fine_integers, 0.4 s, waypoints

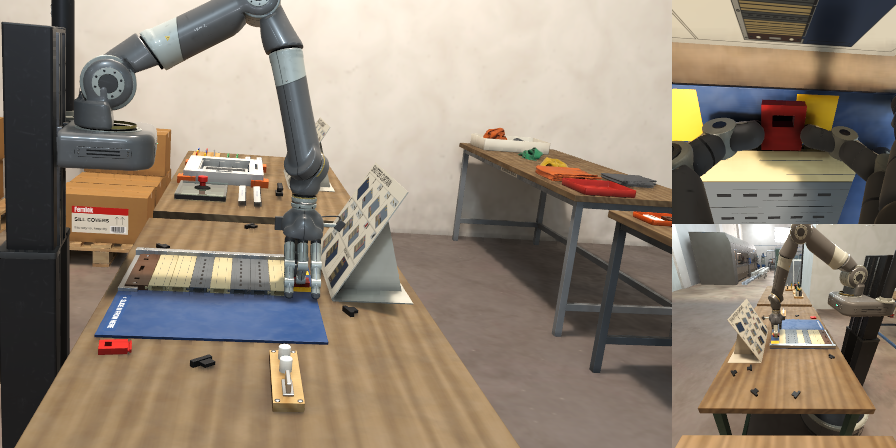R 508 -120 12, 0 -5 -100, -9 -99 5, 32, tips 0 -30 158, 30 107 171, 0 25 160, -30 106 171. Base. Camera 202 -1706 541, 23 95 -23, 97 -22 9
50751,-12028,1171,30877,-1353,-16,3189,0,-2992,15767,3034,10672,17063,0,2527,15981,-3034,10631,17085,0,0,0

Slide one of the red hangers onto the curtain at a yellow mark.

50783,-11874,1153,30915,-1484,-30,3604,0,-3246,15765,3034,10641,17082,0,2783,15970,-3034,10707,17015,5,0,-11
